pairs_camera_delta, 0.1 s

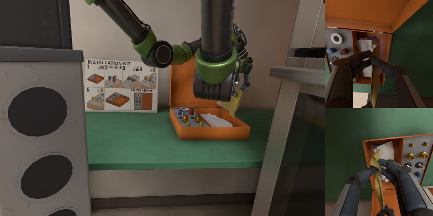R 320 -66 811, -5 96 28, -99 -2 -11, 0, tips 0 -8 146, 12 6 147, -12 5 148. L 312 -118 990, -7 93 36, 99 3 12, 0, tips 0 -9 140, 12 -24 145, -12 -23 145. Base. Camera 343, 5 -96 -27

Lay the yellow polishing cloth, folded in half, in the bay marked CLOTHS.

R: position x=-16 y=+5 z=+0 rotation rx=-0.1 ry=-0.2 rz=+0.9 grip=+1 thumb thumb_x=+0 thumb_y=+18 thumb_z=-9 index index_x=+0 index_y=-14 index_z=-7 middle middle_x=+0 middle_y=-15 middle_z=-7 | L: position x=-14 y=+5 z=+0 rotation rx=-0.1 ry=-0.3 rz=+0.9 thumb thumb_x=+0 thumb_y=-3 thumb_z=-2 index index_x=+0 index_y=+5 index_z=-2 middle middle_x=+0 middle_y=+5 middle_z=-2 | base forward=+0 left=+0 turn_left=+0.0
